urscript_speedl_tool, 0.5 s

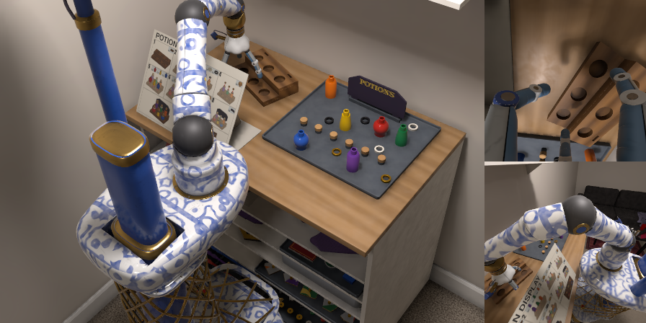R -104 1318 1765, 1 100 1, 87 -1 50, 116, tips 0 -34 146, 71 41 147, -71 41 147. Base. Camera 1409, -5 71 70, 100 7 0

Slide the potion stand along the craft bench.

speedl(in_tool([-0.017, 0.007, 0.058, 0.01, 0.01, 0.00]), a=5)
rq_move(46)
set_thumb([0.000, 0.000, 0.000])
set_index([0.000, 0.000, 0.000])
set_middle([0.000, 0.000, 0.000])
set_base([0.000, 0.000, 0.000])
